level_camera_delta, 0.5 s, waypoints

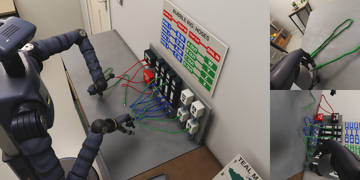R -11 982 699, 73 68 -7, 9 0 100, 11, tips 16 28 125, 16 65 126, 7 44 74, -10 40 67, -22 39 60. L -240 1132 1084, 10 99 12, 74 1 -68, 1, tips 18 -35 106, 19 -56 108, 7 -45 63, -10 -42 56, -22 -42 51. Base. Camera 1157, 0 71 71, 100 0 0

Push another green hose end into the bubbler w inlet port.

R500500500500500500501t500500500i500500500m500500499r500500500l500500500 L486500476500484500499t502484492i503515491m500500501r499499500l500500500
